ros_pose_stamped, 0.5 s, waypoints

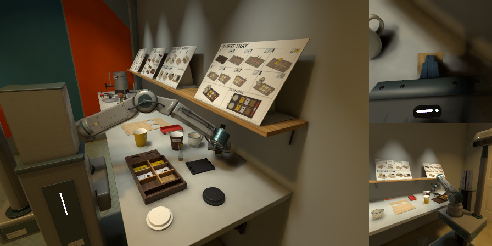R -84 -702 767, 54 -46 -70, -65 -76 -1, 0. Base. Camera -744 -148 1264, 83 -42 -37, -45 -89 2
pose: {position: {x: -0.0842, y: -0.7018, z: 0.7670}, orientation: {x: 0.865, y: -0.321, z: 0.363, w: 0.132}}
gripper: {position: 0.0000}
base: {forward: 0.0000, left: 0.0000, turn_left: 0.000}

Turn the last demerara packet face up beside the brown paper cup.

pose: {position: {x: -0.0617, y: -0.6440, z: 0.7638}, orientation: {x: 0.890, y: -0.244, z: 0.372, w: 0.102}}
gripper: {position: 0.0005}
base: {forward: 0.0001, left: 0.0000, turn_left: 0.000}
